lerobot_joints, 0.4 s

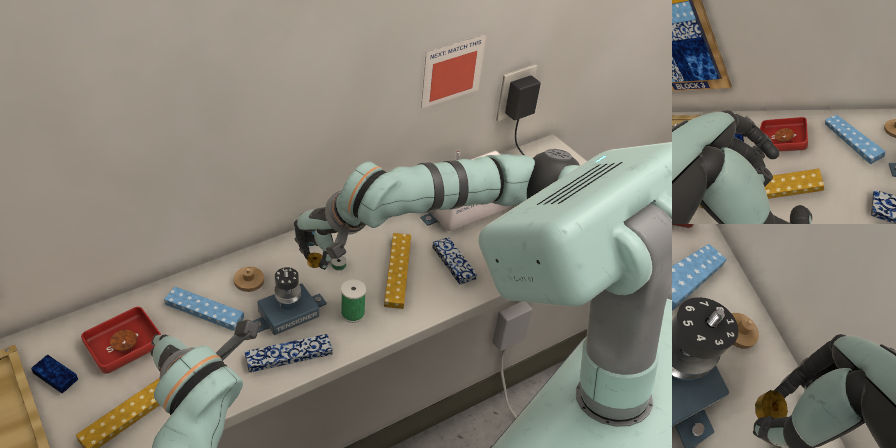R joints 69 51 -52 104 75 -98 91, 572 -144 60, 0 0 -100, 100 3 0, 11, tips 13 22 105, 13 54 105, 6 38 53. L joints 44 49 -18 127 77 -100 112, 505 142 133, 13 -56 -82, -98 -22 0, 31, tips 13 -10 91, 13 -69 91, 5 -36 62. Torso joints 224. Camera -55 514 974, 49 -55 -68, -75 -66 0
{"right_j1.pos": 68.8, "right_j2.pos": 50.6, "right_j3.pos": -52.1, "right_j4.pos": 104.4, "right_j5.pos": 75.3, "right_j6.pos": -97.5, "right_j7.pos": 91.1, "right_grip.pos": 14, "right_thumb_x.pos": 12.9, "right_thumb_y.pos": 22.3, "right_thumb_z.pos": 104.6, "right_index_x.pos": 12.6, "right_index_y.pos": 53.9, "right_index_z.pos": 105.5, "right_middle_x.pos": 5.5, "right_middle_y.pos": 37.8, "right_middle_z.pos": 53.1, "left_j1.pos": 44.2, "left_j2.pos": 48.8, "left_j3.pos": -17.9, "left_j4.pos": 126.9, "left_j5.pos": 77.1, "left_j6.pos": -100.4, "left_j7.pos": 111.5, "left_grip.pos": 38, "left_thumb_x.pos": 12.5, "left_thumb_y.pos": -9.6, "left_thumb_z.pos": 90.8, "left_index_x.pos": 12.8, "left_index_y.pos": -69.3, "left_index_z.pos": 91.2, "left_middle_x.pos": 5.2, "left_middle_y.pos": -36.4, "left_middle_z.pos": 62.0, "t1.pos": 224.3}

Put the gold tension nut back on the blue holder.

{"right_j1.pos": 71.1, "right_j2.pos": 51.9, "right_j3.pos": -48.3, "right_j4.pos": 103.8, "right_j5.pos": 82.8, "right_j6.pos": -91.7, "right_j7.pos": 71.5, "right_grip.pos": 0, "right_thumb_x.pos": 13.8, "right_thumb_y.pos": 34.5, "right_thumb_z.pos": 101.6, "right_index_x.pos": 14.3, "right_index_y.pos": 42.4, "right_index_z.pos": 102.2, "right_middle_x.pos": 5.5, "right_middle_y.pos": 37.8, "right_middle_z.pos": 53.1, "left_j1.pos": 44.2, "left_j2.pos": 48.8, "left_j3.pos": -17.9, "left_j4.pos": 126.9, "left_j5.pos": 77.1, "left_j6.pos": -100.4, "left_j7.pos": 111.5, "left_grip.pos": 38, "left_thumb_x.pos": 12.4, "left_thumb_y.pos": -9.5, "left_thumb_z.pos": 90.8, "left_index_x.pos": 12.5, "left_index_y.pos": -69.9, "left_index_z.pos": 90.9, "left_middle_x.pos": 5.3, "left_middle_y.pos": -36.5, "left_middle_z.pos": 61.5, "t1.pos": 224.4}
